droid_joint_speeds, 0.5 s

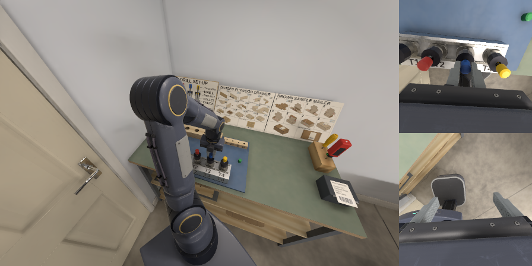R joints 9 4 14 94 -21 85 8, 390 -280 1196, 0 0 -100, 0 -100 0, 110. L joints -10 7 -38 120 -19 46 21, 320 368 1013, 1 0 -100, 58 -81 0, 20. Torso joints 581. Base. Head 54 45. Camera 19 64 1598, 42 57 -71, 80 -59 0

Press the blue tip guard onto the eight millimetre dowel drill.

[0.00, 0.00, 0.00, 0.00, 0.00, 0.00, 0.00, 0.00, -0.05, -0.10, 0.02, -0.04, -0.06, 0.14, 0.06, 1.00, 0.001, 0.000, 0.000, 0.000, 0.00, 0.00]
